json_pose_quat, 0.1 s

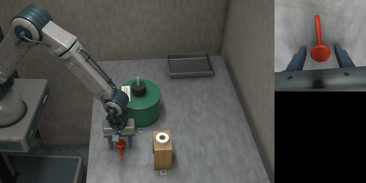R 538 -119 16, 0 1 -100, -99 -11 0, 58. Camera 686 -873 993, -8 73 -68, 100 7 -3
{"arm": {"position": [0.538, -0.119, 0.016], "rotation": [0.001, -0.746, 0.666, 0.003], "gripper": 0.058}}

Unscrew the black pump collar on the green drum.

{"arm": {"position": [0.538, -0.119, 0.026], "rotation": [0.001, -0.743, 0.669, 0.003]}}
